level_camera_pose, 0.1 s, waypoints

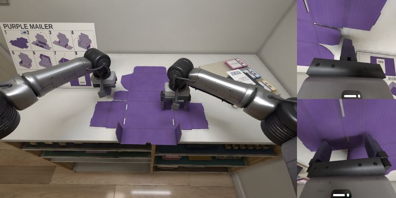R 114 486 352, 0 99 -10, -100 1 2, 94. L -191 480 424, 0 100 0, -100 0 2, 0. Base. Head 1 52. Camera 523, 0 79 61, 100 0 0
R528622338500599490400501502094 L452620356500600500400500502000 B500500500 E500500

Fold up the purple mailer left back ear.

R528627338500600490400500502094 L453626356500600500400500501000 E504498
